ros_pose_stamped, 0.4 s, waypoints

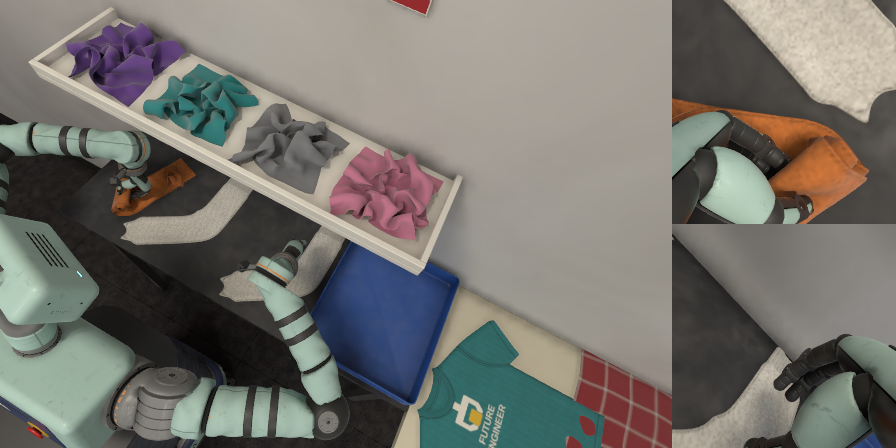R 524 -280 901, 8 1 -100, 100 0 8, 43, tips 13 12 104, 18 67 105, 3 68 105. L 479 239 844, -48 62 -62, -38 48 79, 10, tips 13 -26 104, 17 -48 105, 3 -51 105. Base. Camera 230 -444 1776, 45 12 -89, 46 -88 12
right_pose: {position: {x: 0.5241, y: -0.2797, z: 0.9015}, orientation: {x: 0.707, y: 0.706, z: 0.031, w: 0.028}}
right_gripper: {position: 0.0429}
right_thumb: {thumb_x: 0.0130, thumb_y: 0.0119, thumb_z: 0.1041}
right_index: {index_x: 0.0178, index_y: 0.0672, index_z: 0.1053}
right_middle: {middle_x: 0.0035, middle_y: 0.0675, middle_z: 0.1049}
left_pose: {position: {x: 0.4787, y: 0.2386, z: 0.8437}, orientation: {x: 0.294, y: -0.850, z: -0.414, w: 0.140}}
left_gripper: {position: 0.0102}
left_thumb: {thumb_x: 0.0129, thumb_y: -0.0265, thumb_z: 0.1037}
left_index: {index_x: 0.0173, index_y: -0.0481, index_z: 0.1048}
left_middle: {middle_x: 0.0034, middle_y: -0.0505, middle_z: 0.1049}
base: {forward: 0.0000, left: 0.0000, turn_left: 0.000}

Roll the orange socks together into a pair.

right_pose: {position: {x: 0.5242, y: -0.2796, z: 0.9014}, orientation: {x: 0.707, y: 0.706, z: 0.031, w: 0.028}}
right_gripper: {position: 0.0430}
right_thumb: {thumb_x: 0.0131, thumb_y: 0.0117, thumb_z: 0.1041}
right_index: {index_x: 0.0177, index_y: 0.0675, index_z: 0.1051}
left_pose: {position: {x: 0.4605, y: 0.2633, z: 0.8396}, orientation: {x: 0.280, y: -0.853, z: -0.418, w: 0.137}}
left_gripper: {position: 0.0000}
left_thumb: {thumb_x: 0.0126, thumb_y: -0.0296, thumb_z: 0.1030}
left_index: {index_x: 0.0179, index_y: -0.0461, index_z: 0.1042}
left_middle: {middle_x: 0.0034, middle_y: -0.0503, middle_z: 0.1046}
base: {forward: 0.0000, left: 0.0001, turn_left: 0.000}
